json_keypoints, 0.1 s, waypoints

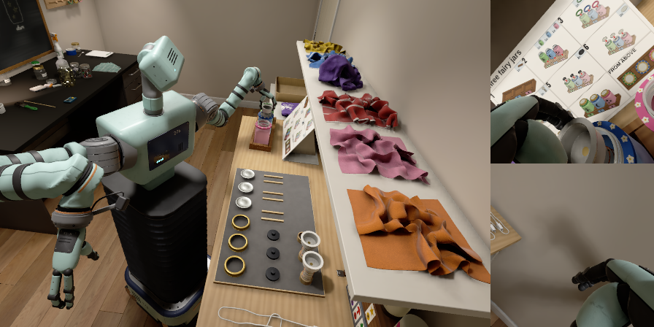R 358 -459 322, 0 0 -100, 50 -87 0, 81, tips 13 -10 103, 18 89 104, 3 90 105. L 79 715 175, 0 0 -100, -82 -57 0, 51, tips 13 -10 104, 20 -74 106, 5 -72 105. Base. Camera 759 -533 852, -42 67 -61, 81 58 7
{"right": {"points": [357.9, -459.5, 441.7, 332.7, -415.9, 321.7, 383.0, -503.0, 321.7], "thumb": [12.6, -10.3, 103.3], "index": [17.8, 89.0, 104.3], "middle": [3.4, 89.6, 105.3]}, "left": {"points": [78.7, 715.8, 294.8, 49.7, 695.1, 174.9, 107.7, 735.7, 174.7], "thumb": [13.5, -9.5, 104.4], "index": [19.8, -73.6, 105.8], "middle": [5.4, -72.1, 105.4]}, "base": [0.0, 0.0, 0.000]}

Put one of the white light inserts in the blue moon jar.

{"right": {"points": [358.5, -459.9, 441.4, 332.8, -416.3, 321.5, 384.1, -502.9, 321.3]}, "left": {"points": [76.1, 709.3, 289.3, 56.0, 697.0, 168.3, 102.0, 729.8, 170.5], "thumb": [13.0, -18.8, 103.3], "index": [19.8, -70.2, 105.8], "middle": [5.5, -67.0, 104.5]}, "base": [0.1, 0.1, 0.000]}
